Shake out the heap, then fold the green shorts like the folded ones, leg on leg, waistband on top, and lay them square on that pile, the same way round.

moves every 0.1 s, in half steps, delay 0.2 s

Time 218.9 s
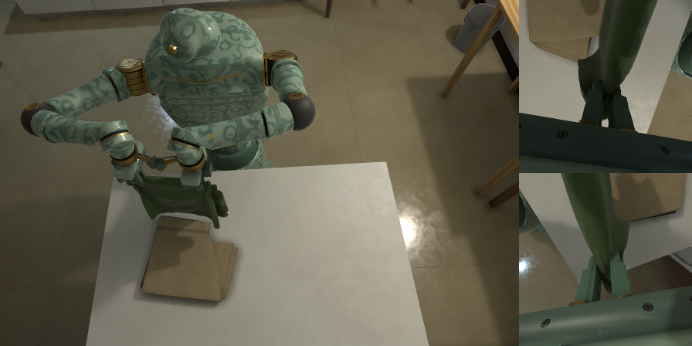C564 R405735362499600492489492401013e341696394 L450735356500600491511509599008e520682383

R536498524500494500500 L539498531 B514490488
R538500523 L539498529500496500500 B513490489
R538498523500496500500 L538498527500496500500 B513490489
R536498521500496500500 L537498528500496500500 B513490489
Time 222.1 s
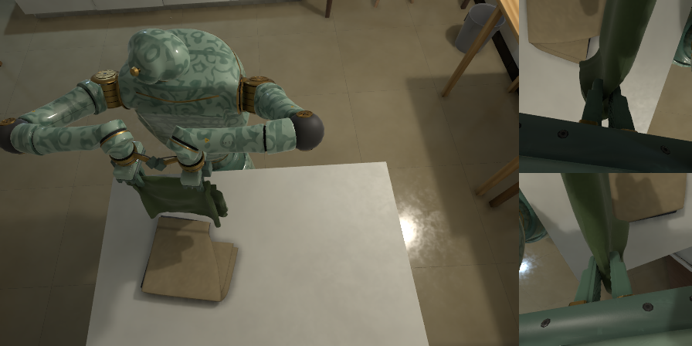C564 R405735362499600492488492401013e334690377 L450735356499600492511508599008e523678366

R504542509507498500500 L506544513506500501500
R502552510507498500500 L504552512507500500500
R503556508507498500500 L504556509507500500500
R502556506506500498500 L503556508507500500500
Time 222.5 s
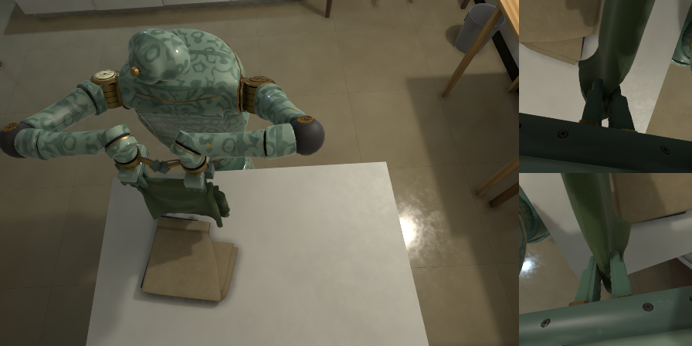C564 R405742364500600495489495401013e334694375 L451742359499600495510505599008e523682364

R501558502506500498500 L502558503507500500500
R501558497509500499500 L499558498509500499500
R499556491509500499500e499554491 L499554491509500499500
R497550485507500500500e500552493 L499550484507500500500
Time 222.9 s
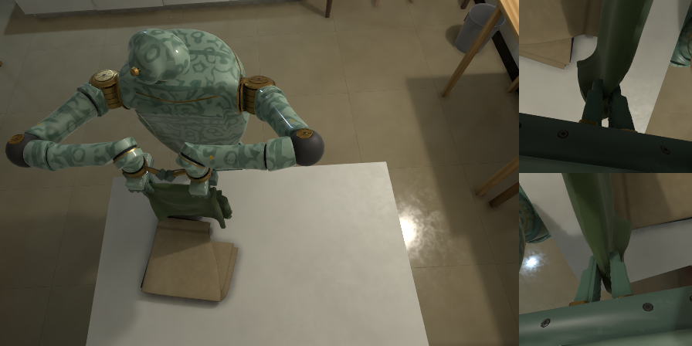C564 R406754365500600500489500401013e334703372 L451754360500600500510500599008e523689360

R497540471504500499500 L498542472506500498500
R496534459504500499500 L498534458504500499500
R494526449504500499500 L495526447504500499500
R495520443 L495520443
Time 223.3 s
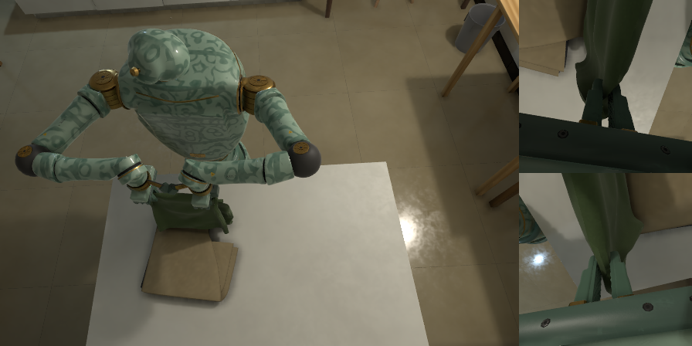C564 R405764362500600506489506401013e334713371 L451764357500600506510494599008e522698357

R495516443500500500500 L493514444
R495512443 L493510444
R493508441 L493508441
R493508441 L493510441
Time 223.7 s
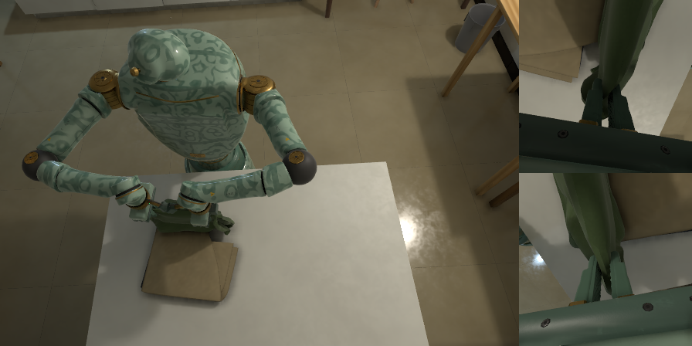C564 R404770350501600509490509401013e336718369 L450770345501600509510491599008e519703354

R493510444 L495512443
R494514446 L494514446
R495520447 L495518450
R495526450496500501500 L495524450496500501500
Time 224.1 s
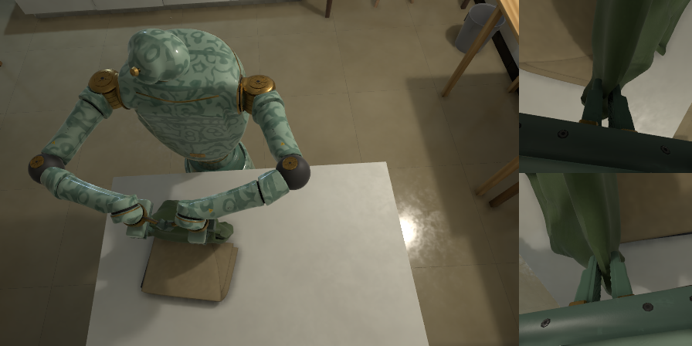C564 R403772337501600509490509401013e339720368 L448773332501600509510491599008e515706352

R496530452 L496532452
R496534452494500499500 L496534452496500501500
R494536453 L494536453
R494538453496500501500 L494538453496500501500
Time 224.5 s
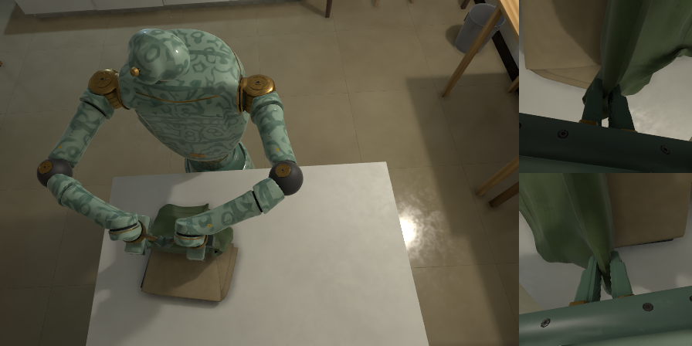C564 R402778327501600508490508401013e344725366 L447778322501600508510492599008e511711351

R496536452494500502500 L495536455494500502500
R497536453493500500500 L497534453493500500500
R497534453493500500500 L495534455493500500500
R495536455493500500500 L494536456494500502500
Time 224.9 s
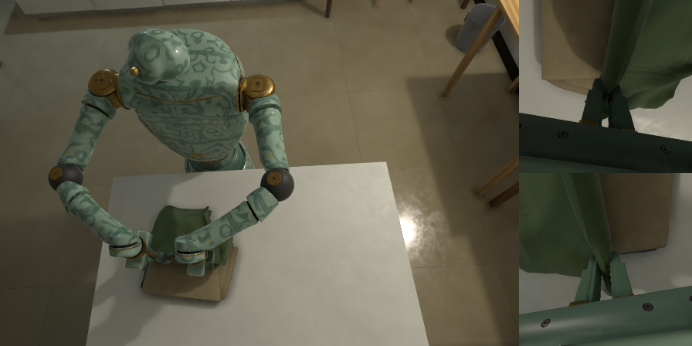C564 R401786317500600506490506401013e349730365 L446786312500600505510495599008e505718349

R494530460493500500500 L497530461494500502500
R498524470494500502500 L497524468
R498514480 L498516480496500501500
R498510487 L498510487
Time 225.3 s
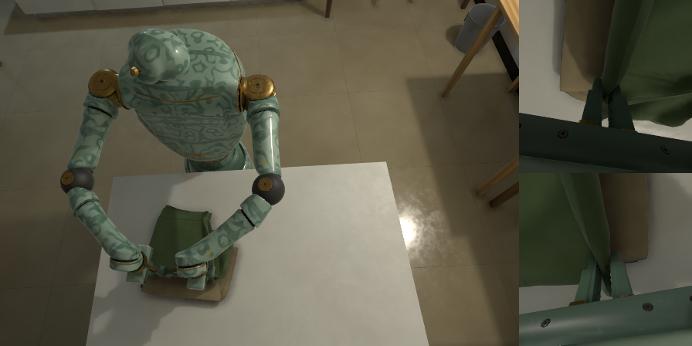C564 R400794307500600502490502401013e356735364 L445794303500600502510498599008e499724349

R500504493497500499500 L498504494497500499500
hold
hold
hold
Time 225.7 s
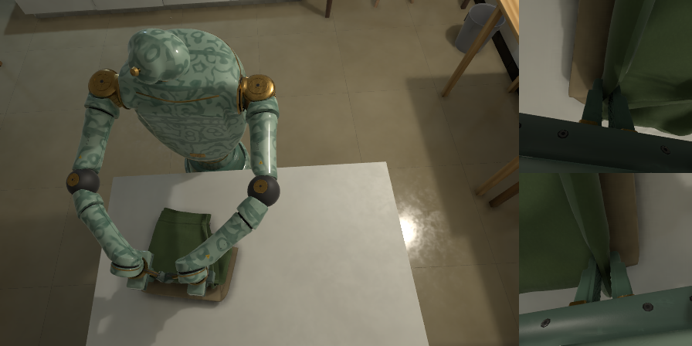C564 R400796304500600500490500401013e359736363 L445797299500600500510500599008e496727349

hold
R499500496 L501498497
R499500491 L502500492
R500504486 L500504486
R499506484 L500506483
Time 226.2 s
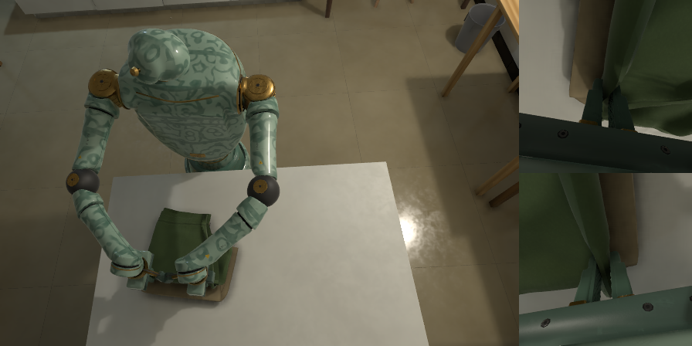C564 R400796304500600500490500401013e359736363 L445796299500600500510500599008e496726349

R500510486 L500508486
R501512487 L501510487
R500512490 L500512490
R500508493 L500510493
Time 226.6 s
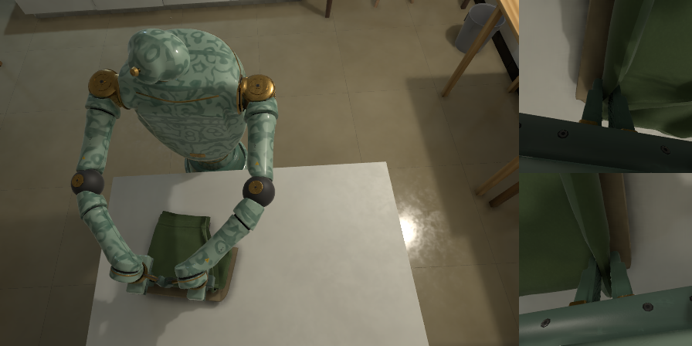C564 R399798301500600500490500401013e363736363 L445798296500600500510500599008e492728349

R501504497
hold
hold
hold
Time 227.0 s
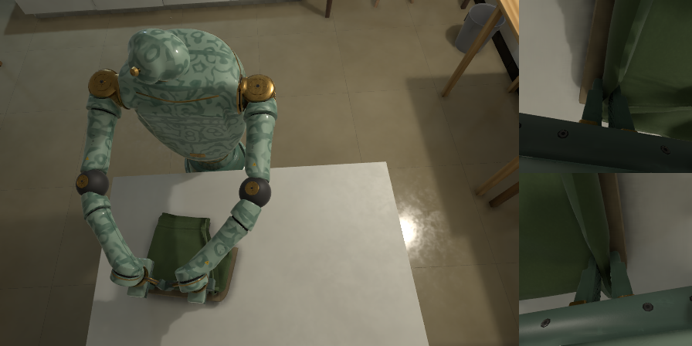C564 R399800299500600500490500401013e366737363 L445800294500600500510500599008e490730349

hold
hold
R499500498
hold
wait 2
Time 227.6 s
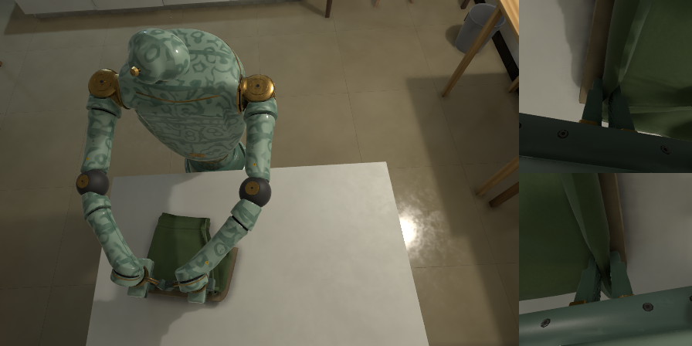C564 R399800299500600500490500401013e366737363 L445800294500600500510500599008e490730349

R499498498500500500510 L501498497500500500510
R498498497500500500519 L499498496500500500521
R499498496 L499498496
R501496497500500500509 L498498497500500500510
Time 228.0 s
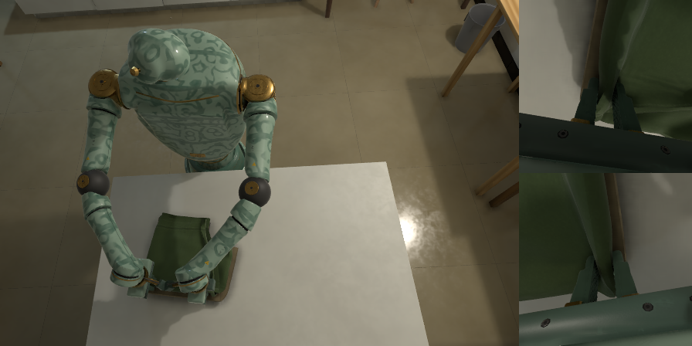C564 R399800299500600500490500401019e366737363 L445800294500600500510500599019e490730349

R501496497 L499496496
R499496498500500500509 L499496496500500500510
R501496497
R501496497 L501498497
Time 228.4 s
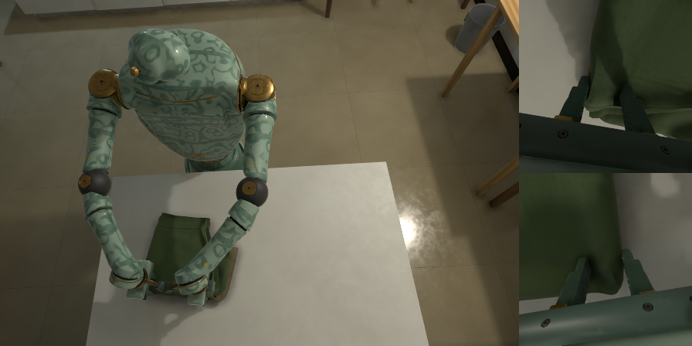C564 R399800297500600500490500401050e368736362 L445800293500600500510500599049e488730350

hold
L500498500
hold
hold
